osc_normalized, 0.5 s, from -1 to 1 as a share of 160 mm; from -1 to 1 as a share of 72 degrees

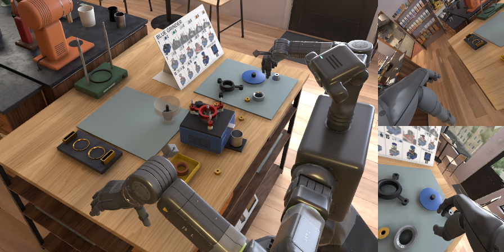R 365 -623 114, 0 0 -100, 51 -86 0, 29, tips 15 25 124, 23 69 125, 6 69 125, -10 41 66, -22 39 59. L 397 486 410, 0 0 -100, -100 0 0, 96, tips 15 12 123, 21 -106 124, 4 -106 125, -13 -107 122, -28 -104 102. Base. Camera 27 858 1142, 34 -65 -68, -90 -44 -2

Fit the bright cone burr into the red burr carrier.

[-0.126, -0.613, -0.166, -0.002, 0.001, -0.137, 0.39, 0.000, 0.000, 0.000, 0.000, 0.000, 0.000, 0.000, 0.000, 0.000, 0.000, 0.000, 0.000, 0.000, 0.000, 0.000, -0.001, -0.002, 0.001, 0.000, 0.000, 0.000, -1.00, 0.000, 0.000, 0.000, 0.000, 0.000, 0.000, 0.000, 0.000, 0.000, 0.000, 0.000, 0.000, 0.000, 0.000, 0.000, 0.000, 0.000, 0.000]
